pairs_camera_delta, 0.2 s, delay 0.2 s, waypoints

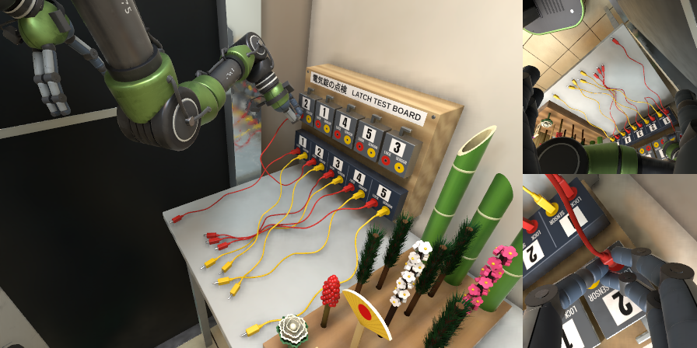R 103 -179 875, 54 26 80, -25 -86 44, 0, tips 0 -10 144, 12 10 145, -12 -4 142. L -345 -167 578, 21 75 62, 21 -66 72, 126, tips 0 75 145, 12 -74 147, -12 -74 147. Base. Camera 1370, 0 -83 -56

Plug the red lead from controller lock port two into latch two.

R: position x=+13 y=-4 z=+8 rotation rx=+0.1 ry=+0.4 rz=+0.2 thumb thumb_x=+0 thumb_y=+31 thumb_z=-21 index index_x=+0 index_y=-26 index_z=-14 middle middle_x=+0 middle_y=-13 middle_z=-9 | L: position x=+0 y=+0 z=+1 rotation rx=+0.0 ry=-0.1 rz=+0.1 | base forward=+0 left=+0 turn_left=+0.0
